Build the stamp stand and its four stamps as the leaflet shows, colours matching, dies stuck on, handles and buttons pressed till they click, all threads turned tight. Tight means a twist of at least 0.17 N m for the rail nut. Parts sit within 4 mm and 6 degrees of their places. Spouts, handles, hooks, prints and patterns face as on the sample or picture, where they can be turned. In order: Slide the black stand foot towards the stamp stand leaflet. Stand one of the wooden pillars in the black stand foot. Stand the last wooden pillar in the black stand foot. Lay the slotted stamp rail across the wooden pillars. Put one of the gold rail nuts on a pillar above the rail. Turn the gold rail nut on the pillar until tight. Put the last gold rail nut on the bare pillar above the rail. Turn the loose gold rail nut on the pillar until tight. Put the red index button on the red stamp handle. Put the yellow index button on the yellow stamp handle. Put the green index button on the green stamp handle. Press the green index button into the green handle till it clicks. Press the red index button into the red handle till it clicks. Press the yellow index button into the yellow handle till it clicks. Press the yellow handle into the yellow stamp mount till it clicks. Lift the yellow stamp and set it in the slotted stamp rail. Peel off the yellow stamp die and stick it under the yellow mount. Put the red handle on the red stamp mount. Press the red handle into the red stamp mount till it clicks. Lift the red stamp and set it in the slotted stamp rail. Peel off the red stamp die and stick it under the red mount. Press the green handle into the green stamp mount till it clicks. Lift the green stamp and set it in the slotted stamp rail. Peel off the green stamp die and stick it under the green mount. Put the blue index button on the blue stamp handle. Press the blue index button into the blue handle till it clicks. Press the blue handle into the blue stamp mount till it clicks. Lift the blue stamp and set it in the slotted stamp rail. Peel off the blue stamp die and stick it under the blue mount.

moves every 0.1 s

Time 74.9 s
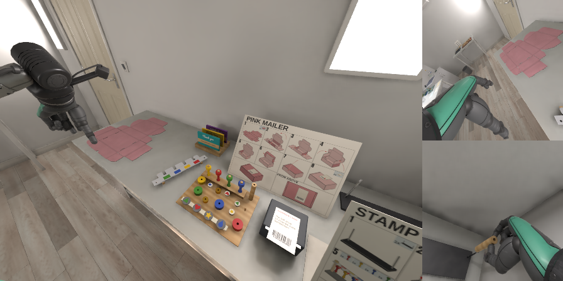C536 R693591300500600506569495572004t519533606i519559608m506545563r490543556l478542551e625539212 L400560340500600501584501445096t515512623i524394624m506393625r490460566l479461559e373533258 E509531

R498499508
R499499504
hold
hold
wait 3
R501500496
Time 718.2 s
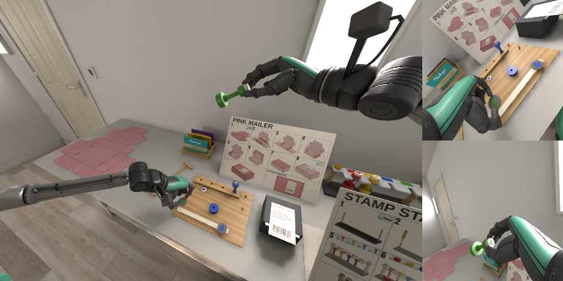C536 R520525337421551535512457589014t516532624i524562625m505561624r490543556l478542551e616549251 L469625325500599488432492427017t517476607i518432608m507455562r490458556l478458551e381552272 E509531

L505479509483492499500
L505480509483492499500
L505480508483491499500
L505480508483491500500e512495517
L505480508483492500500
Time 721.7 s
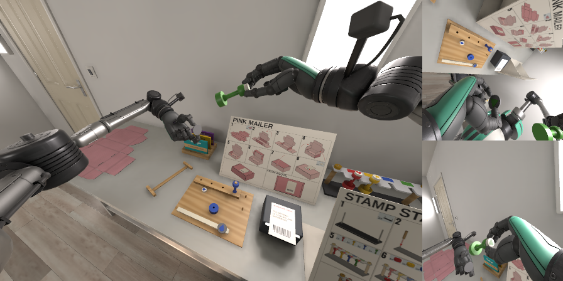C536 R520525337421551535512457589014t516533624i524562625m506561625r490543556l478542551e616549250 L485560346568471433474405514017t517476607i518432608m507455562r490458556l478458551e416548302 E509531

L504481504483491499500
L504481504484491499500
L504482504484492499500e494508496
L504482504484492499500e494511495
L504484503485493499500e495512495
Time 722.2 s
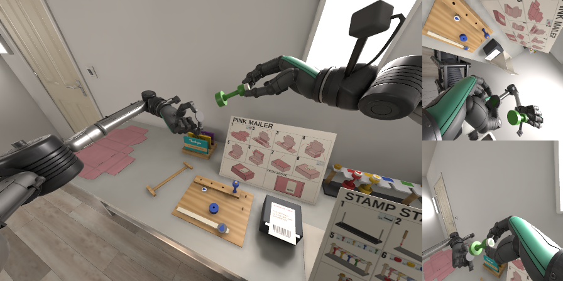C536 R520525337421551535512457589014t516533624i524562625m506561625r490543556l478542551e616549250 L488550349577454456469412537017t517476607i518432608m507455562r490458556l478458551e413551300 E509531

L503486502488494499500e495510495
L502491501492496500500e496508496
L501494501495497500500e498506498
hold
L500498500
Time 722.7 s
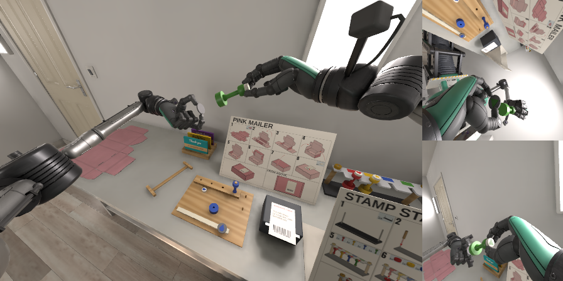C536 R520525337421551535512457589014t516533624i524562625m506561625r490543556l478542551e616549250 L489545350580448468466418546017t517476607i518432608m507455562r490458556l478458551e411555298 E509531

hold
Rt501512496m499495498
hold
L500500500
hold
hold
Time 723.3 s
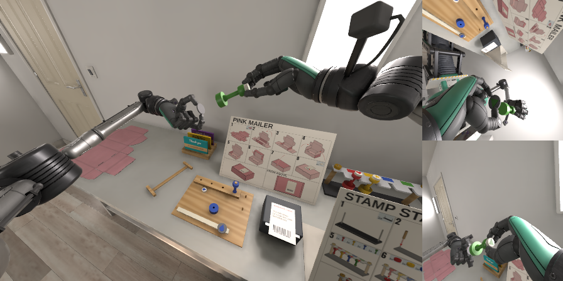C536 R520525337421551535512457589014t516533624i524562625m505561625r490543556l478542551e616549250 L489545350579448468465418546017t517476607i518432608m507455562r490458556l478458551e411555298 E509531

Rt501513496i498492497 L503497496499499501500i500505498r500499500
L508493492499498502500t499498499i500504499m500500501e494504496
L514487485499497503500m500500502r500500501l500500501e490508492
Rt501514496m501494498 L519483480498496504500t500499499m500500503r500501502e490510491
L520483480498496504500l501501502e493510493
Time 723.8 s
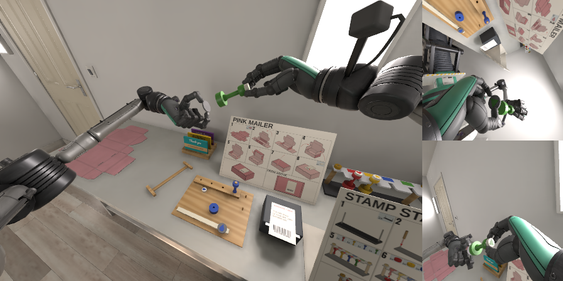C536 R520525337421551535512457589014t515533624i524562625m505561625r490543556l478542551e616549250 L495540345583451473467418546017t517476607i517432608m507455564r490458557l478458552e407557295 E509531

Rt502515495 L518485485499497503500i501503499m500501502r500500502e499508496
Ri499492497m500493497 L515489491499498502500t499499499e503505500
Rt502516495 L511492495m500501501r500500501e503501501
L508495497m500500501l500500501
L506496498
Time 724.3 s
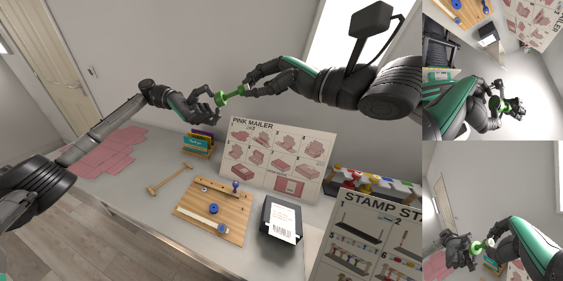C536 R520525337421551535512457589013t515533624i525562625m506562625r490543556l478542551e616549250 L502535340585454476468417546016t516476607i518432608m507456567r490458559l479459554e408559295 E509531

L504497498m500500501r500500501
Rt502517494i498490497m499491496 L503498499i500503499
Lt500499499
Rt503517494
hold
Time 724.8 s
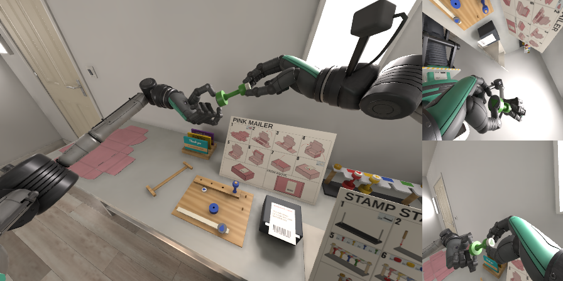C536 R520525337421551535512457589013t515534624i525562625m505562625r490543556l478542551e616549250 L503535340585454476468417546017t516476607i517433607m507456568r490458560l478459555e408559295 E509531

hold
L499499499t500500499i500502500m500500501
L497501500r500501501l501501501
L496502501m500500502
L496502501r500501502l501501501
Lm500500502l500500501
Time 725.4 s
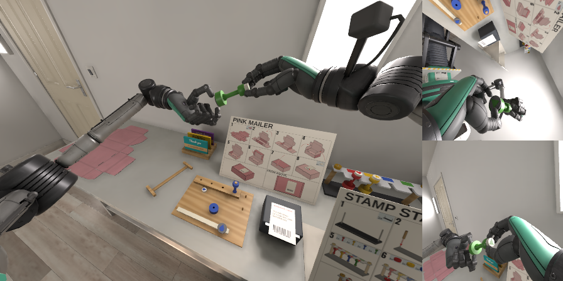C536 R520525337421551535512457589013t515534624i525562625m505561625r490543556l478542551e616549250 L502535341585453476468417546016t517476606i517434608m507456569r490459561l479461556e408560295 E509531

Li500501500r500500502l500500501
L499500500l500500501
Lt500498501i500502501m500500504r500500504l500500503
Lt501496501i501505501
Lt501495500i501505500
